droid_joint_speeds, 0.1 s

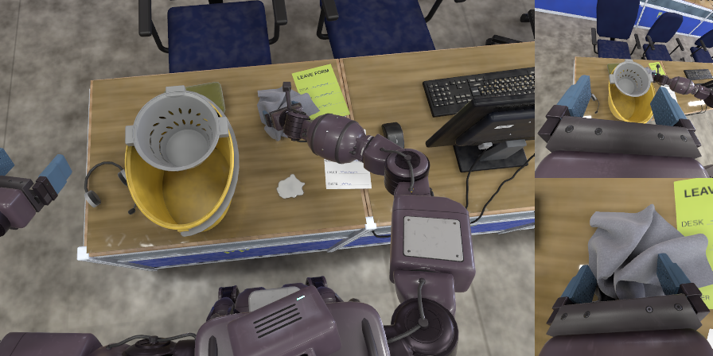R joints 75 33 -83 66 -144 37 64, 797 -78 793, 65 17 -74, 26 -97 0, 94. L joints 19 84 48 130 91 -80 -145, 462 382 1352, 85 -26 -46, -24 -96 10, 94. Torso joints 210. Camera 235 33 1902, 29 -4 -96, -11 -99 1

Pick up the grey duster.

[0.02, 0.00, -0.07, -0.01, -0.01, -0.04, 0.07, 0.11, 0.00, 0.00, 0.01, 0.01, 0.00, -0.01, 0.01, 0.00, 0.000]
